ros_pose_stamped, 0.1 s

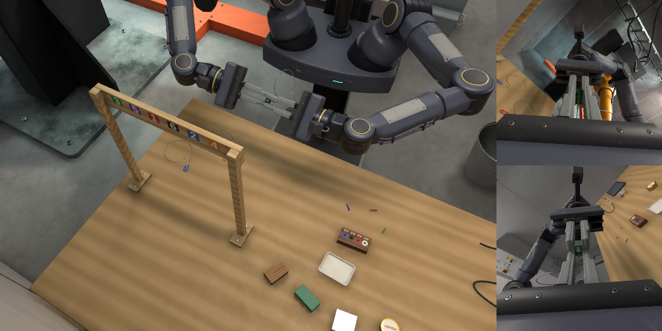R 526 -59 258, -2 99 -14, 70 -8 -70, 11. L 543 -40 272, -12 -99 0, -70 8 70, 11. Camera 1157 190 979, -50 -24 -83, -40 92 -3
right_pose: {position: {x: 0.5262, y: -0.0592, z: 0.2579}, orientation: {x: -0.694, y: -0.294, z: -0.242, w: 0.611}}
right_gripper: {position: 0.0112}
left_pose: {position: {x: 0.5427, y: -0.0400, z: 0.2722}, orientation: {x: 0.636, y: -0.310, z: 0.233, w: 0.667}}
left_gripper: {position: 0.0113}

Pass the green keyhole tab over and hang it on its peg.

right_pose: {position: {x: 0.5261, y: -0.0595, z: 0.2579}, orientation: {x: -0.693, y: -0.295, z: -0.243, w: 0.611}}
right_gripper: {position: 0.0000}
left_pose: {position: {x: 0.5431, y: -0.0401, z: 0.2716}, orientation: {x: 0.636, y: -0.310, z: 0.233, w: 0.667}}
left_gripper: {position: 0.0223}
